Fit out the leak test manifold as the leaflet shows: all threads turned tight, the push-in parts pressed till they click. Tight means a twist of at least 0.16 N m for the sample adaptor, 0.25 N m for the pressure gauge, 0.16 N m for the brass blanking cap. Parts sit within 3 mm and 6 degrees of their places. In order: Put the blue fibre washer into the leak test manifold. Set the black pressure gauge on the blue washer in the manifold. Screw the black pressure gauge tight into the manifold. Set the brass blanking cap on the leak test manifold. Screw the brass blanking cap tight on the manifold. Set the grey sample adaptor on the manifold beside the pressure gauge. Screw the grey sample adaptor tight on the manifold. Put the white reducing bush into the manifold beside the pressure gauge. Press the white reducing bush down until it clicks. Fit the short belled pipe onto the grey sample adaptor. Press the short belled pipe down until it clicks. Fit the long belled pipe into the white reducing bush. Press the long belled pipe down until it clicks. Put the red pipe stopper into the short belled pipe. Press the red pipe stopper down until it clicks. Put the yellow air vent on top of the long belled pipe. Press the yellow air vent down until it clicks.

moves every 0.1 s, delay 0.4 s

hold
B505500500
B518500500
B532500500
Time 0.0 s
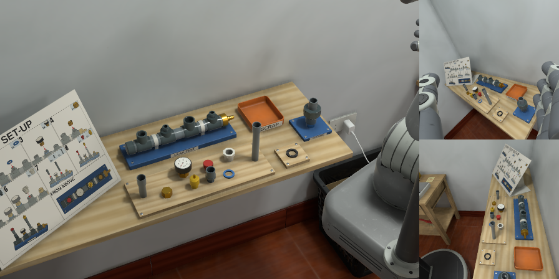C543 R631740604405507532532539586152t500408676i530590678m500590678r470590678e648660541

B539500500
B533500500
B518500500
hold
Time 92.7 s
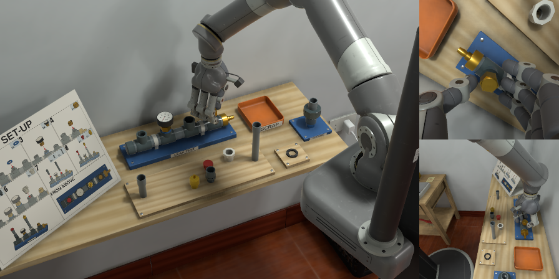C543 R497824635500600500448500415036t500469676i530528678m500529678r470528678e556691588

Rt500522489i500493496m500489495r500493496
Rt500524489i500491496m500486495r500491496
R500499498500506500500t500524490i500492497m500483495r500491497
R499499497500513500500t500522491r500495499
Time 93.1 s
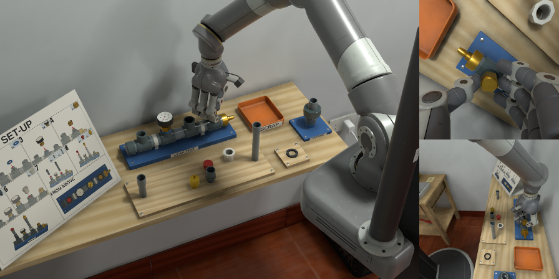C543 R497824635500600500447500415025t500476676i530520678m500524678r470520678e556691588

R498499497500524500500i500497500m500481494
R498499497500535500500m500480494
R498499497500544500500t500522491i500498500m500479494r500498500
R498499498500551500500
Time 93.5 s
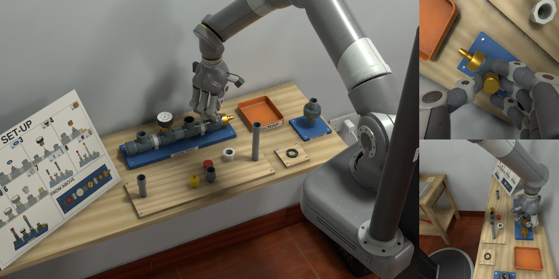C543 R498825636500600500442500418022t500480674i530511673m500526678r470510673e555691588

R497499498500555500500
R496499498500557500500
R496499499500558500500t500519492i500501501m500479494r500501501
R496499500500558499500t500518492i500502501m500480494r500502501
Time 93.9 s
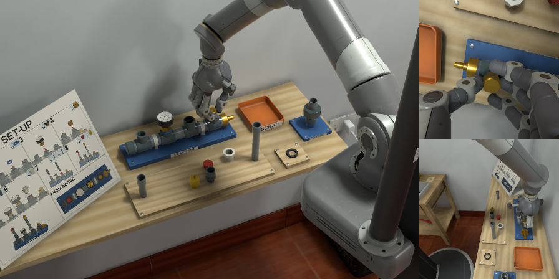C543 R498825636500600500407500462022t500480675i530508673m500526678r470508673e551689585

R496499501501557499500t500517493i500502501m500481494r500502501
R497500501501557500500t500516494i500502501m500482495r500502501
R497499502501558500500
R498499503500558500500t500516494m500483495
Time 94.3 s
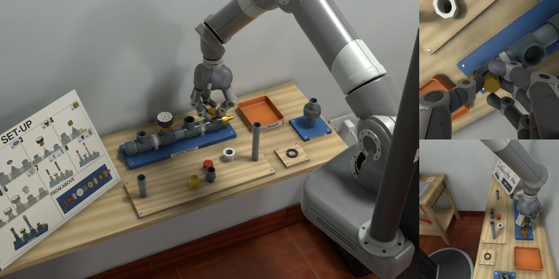C543 R498825635500600499411500546022t500480675i530508674m500526678r470508674e544688579

R499500503500558500500t500515494i500501500r500502500
R499500503501557500500i500502500m500484495
R500500503501557500500t500514494
R501500503500558500500t500515494i500501500
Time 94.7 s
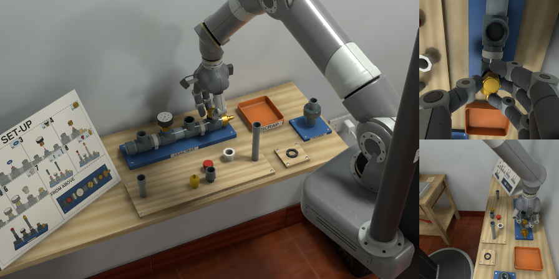C543 R497825635500600500489500599023t500479676i530510675m500525678r470510675e536688573

R501500503500558500500t500517493i500499500m500483495r500499500
R502500502500558500500t500518493
R502500502500558499500
R503500502500558499500
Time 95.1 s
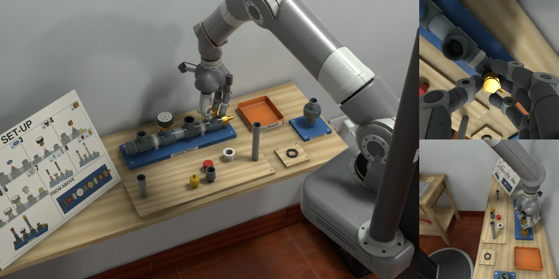C543 R497825635500600500560500580023t500479676i530511675m500525678r470511675e528691567

R503500501501558500500t500517493
R503500500501557500500t500516493
R503500500500550500500
R503500499500540500500
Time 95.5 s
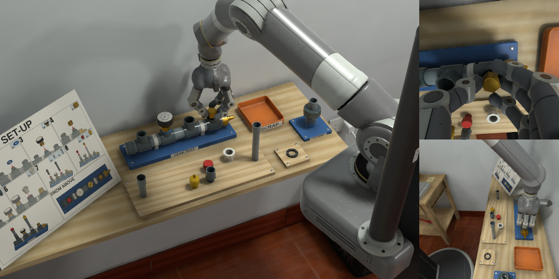C543 R496825635500600499600500504023t500479676i530511675m500525679r470511675e520695561

R503500499500524499500
R502500499500510499500
hold
hold
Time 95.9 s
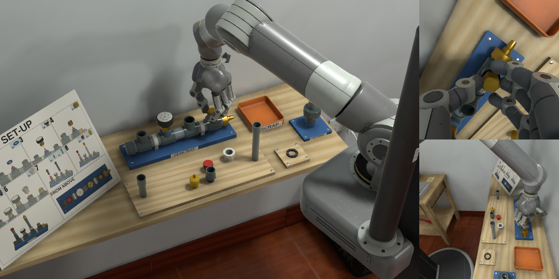C543 R497825636500600500574500432023t500479676i530510675m500525679r470510675e514700556

R500500500
hold
R501499499
hold
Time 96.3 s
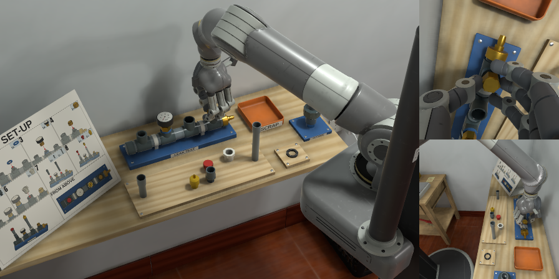C543 R497825636500600500563500422023t500479676i530510675m500525679r470510675e513701555

R500500500
hold
Rt500516494m500482494
hold
Rt500514495m500484495
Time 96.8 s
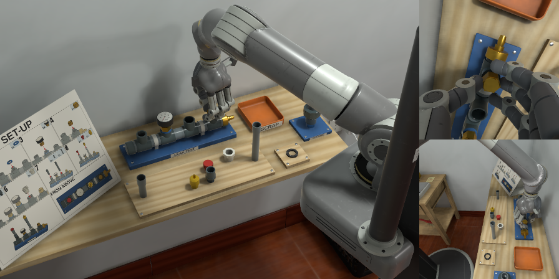C543 R497825636501600500563500422023t500479675i530510675m500526679r470510675e513701555

R501499499t500506498m500493498
R503499498500499501500t500499500m500501500
R503500498500497501500t500498500i500502500m500502500r500502500
R502500498500495500500t500498499i500504500m500503500r500504500
R501500499500485500500t500498499i500505500m500505500r500505500
R500500500500472500500t500494500i500512502m500506500r500512502
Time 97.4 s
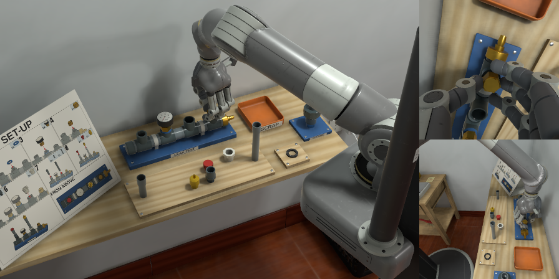C543 R497825636500600500563500422024t500479676i530510675m500526679r470510675e514701555

R500499500500459500500t500493500i500513503m500502500r500513503
R500499500500449500500i500511502m500498499r500511502
R500500500500444500500t500498499i500506501r500506501
R500500500500443500500t500500499i500503501r500503501
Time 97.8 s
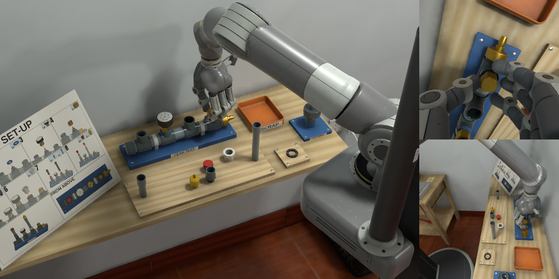C543 R497825635500600500576500435033t500474676i530515675m500530679r470515675e516699557

R500499500500443500500t500501500i500502501r500502501
R500499500500443500500
R500500500500443500500
R501500500500443500500
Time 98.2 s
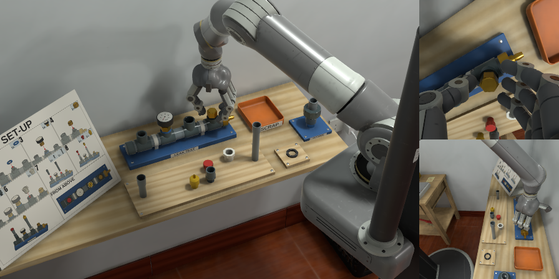C543 R497825635500600500600500508038t500468676i530527677m500530678r470527677e522694563

R501500500499443500500
R500499500499443500500
R500500501500443500500
R500500500500443500500
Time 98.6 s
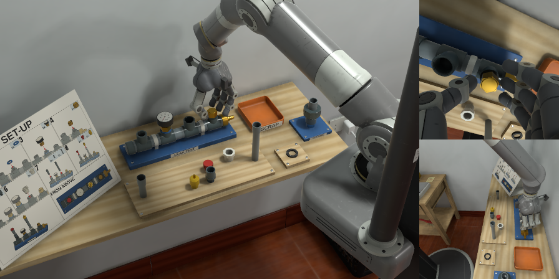C543 R497825635500600501548499588037t500469676i530528678m500529678r470528678e530690569

R500500499499443500500
R500500500499443500500
R501500501500443500500
R500500500500443500500
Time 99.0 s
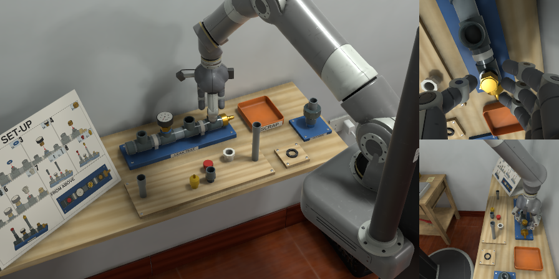C543 R497825635500600500463500593037t500469676i530528678m500529678r470528678e538688575

R500500500500443500500
R500500500500444500500
R501500500499444500500
R500500500499445500500
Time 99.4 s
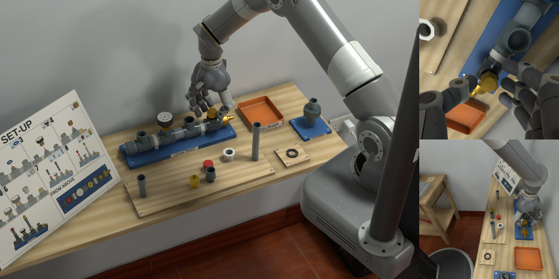C543 R497825635500600500405500530037t500469676i530528678m500529678r470528678e545689581

R500500500500453500500
R500500500500463500500
R500500499500477500500
hold
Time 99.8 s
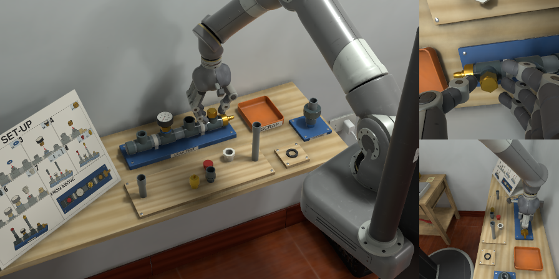C543 R497825635500600500410500456037t500469676i530528678m500529678r470528678e552690586

R500500500500499500500
hold
Rt500501500i500498500m500499500r500498500
Rt500510500i500490500m500490500r500489500
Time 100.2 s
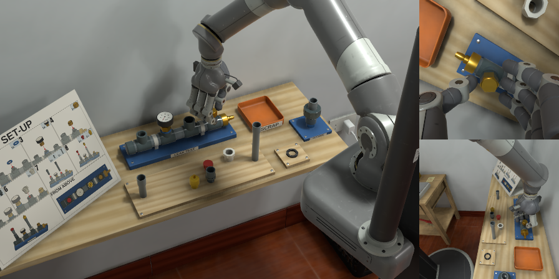C543 R497825635500600500440500420037t500469676i530528678m500529678r470528678e555691587

Rt500511500i500489500m500488500r500489500
Rt500504499i500498499m500498499r500498499
Rt500510496i500496498m500495498r500497498
Rt500519491i500493496m500490495r500493496
Rt500523489i500489496m500486495r500489496
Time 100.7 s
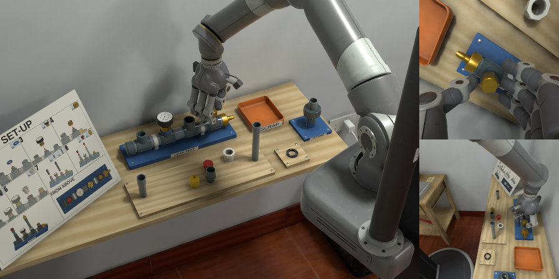C543 R497825635500600500440500420028t500474676i530523678m500525678r470523678e555691587

R499499499500504500500t500521491i500492497r500492497
R498499498500511500500t500521492i500494499m500482495r500494499
R498499498500523500500
R498499498500534500500m500480495
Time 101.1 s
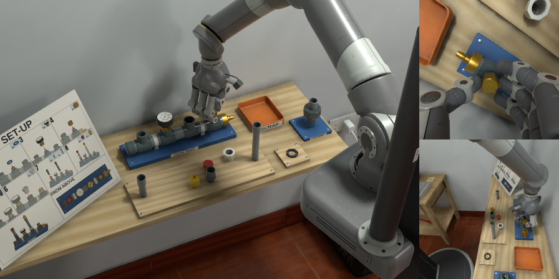C543 R498825636500600500440500420023t500478674i530516675m500525678r470516675e555691588

R497499498500544500500t500521491i500498500m500479494r500498500
R497499498501552500500i500498500r500498500
R497499499501555500500
R497499499500556500500t500520492
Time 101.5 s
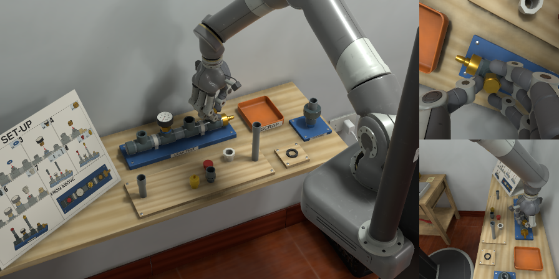C543 R498825636500600499417500444022t500480674i530508674m500526678r470508674e553691586

R497499500500556500500t500519492i500501500m500480494
R497499501501556500500t500518492r500501500
R497499501501556500500t500517493m500481495r500502501
R497499502500556500500i500501501
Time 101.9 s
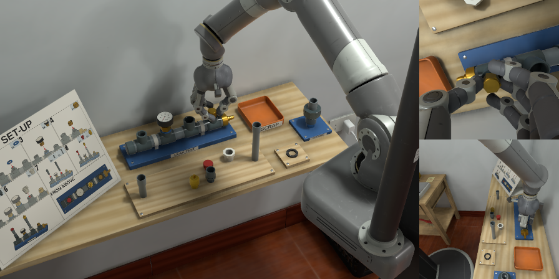C543 R498825635500600500401500511022t500480675i530507674m500526678r470507674e547689582

R498499503500556500500i500501501
R499500503500556499500t500516493m500482494
R499500503500556499500t500516494i500501500m500483495r500501500
R500500503501556500500t500515494
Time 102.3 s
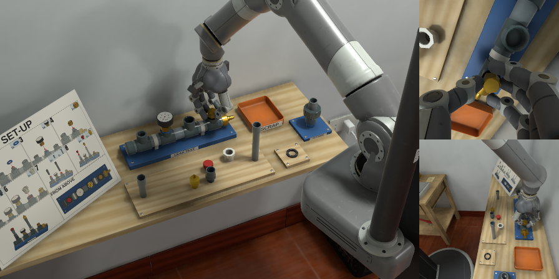C543 R498825634500600500443500582022t500480675i530507674m500526679r470507674e539688576

R501500503501556500500i500501500r500502500
R501500502500556500500m500484495
R502500502500556500500m500483495r500501500
R502500502500556500500
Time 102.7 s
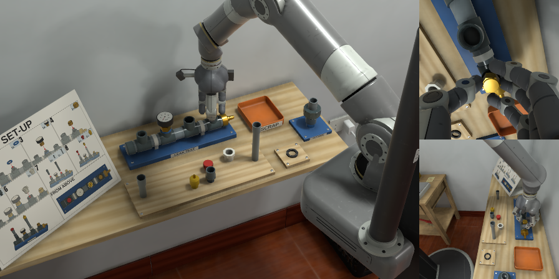C543 R497825635500600500524500597023t500479675i530509675m500525679r470508675e531689570

R503500501500556500500
R503500501500556499500t500517493r500499500
R503500501500549499500
R503500500500539500500
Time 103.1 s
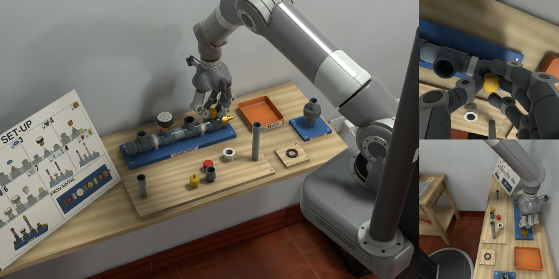C543 R497825635500600500589500547023t500479675i530509675m500525679r470510675e524693564

R503500500500525500500
R503500500500511500500t500516494m500483494
hold
R504499502
